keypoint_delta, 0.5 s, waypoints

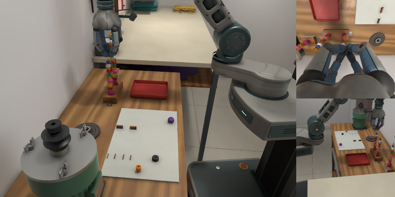R -146 326 860, 0 100 0, -77 0 -64, 8, tips 0 -12 158, 14 0 159, 0 15 158, -13 0 158. Base. Camera 555, 1 53 85, 100 -1 0

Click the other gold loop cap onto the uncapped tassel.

R492501511494500495507500506t500506497i493501497m500492496r507501497 B500500500
